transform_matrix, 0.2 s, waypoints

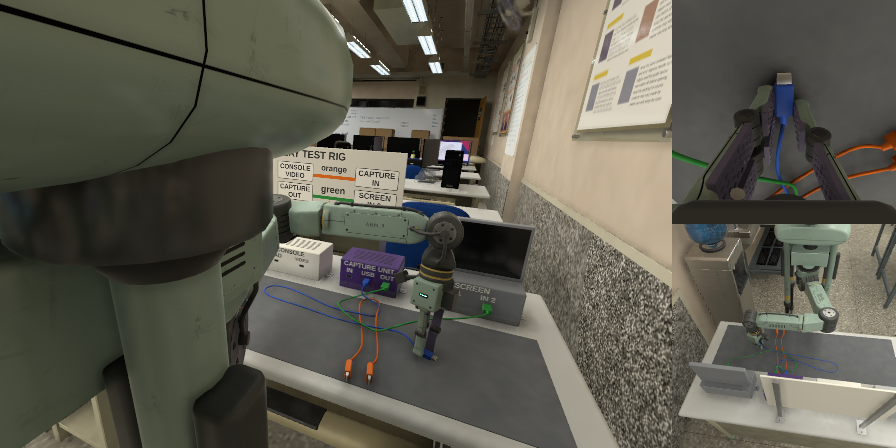R 588 -238 21, -12 3 -99, -93 34 12, 16. Base. Camera 8 -247 435, 90 33 -28, 36 -93 5
matrix: -0.343 -0.932 -0.118 0.588 -0.939 0.342 0.033 -0.238 0.010 0.122 -0.992 0.021; gripper: 0.016
base: 0.000 0.000 0.000

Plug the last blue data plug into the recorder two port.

matrix: -0.328 -0.945 -0.009 0.588 -0.945 0.328 0.001 -0.238 0.002 0.009 -1.000 0.015; gripper: 0.015
